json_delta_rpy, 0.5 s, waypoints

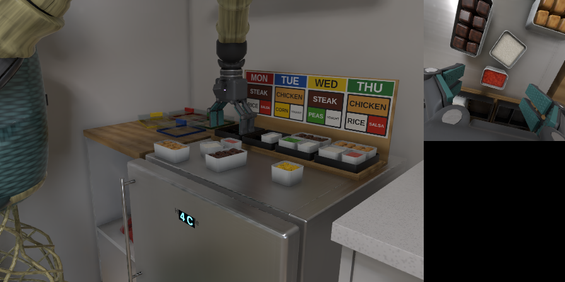R 661 -148 74, 0 0 -100, -13 99 0, 112. Base. Camera 76 -925 315, 53 80 -27, 83 -56 -1

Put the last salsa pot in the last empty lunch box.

{"arm": {"position": {"x": 0.8, "y": 0.4, "z": -32.8}, "rotation": {"roll": 0.0, "pitch": 0.0, "yaw": -0.3}, "grip": 0.59}, "base": {"forward": 0.1, "left": 0.0, "turn_left": 0.0}}
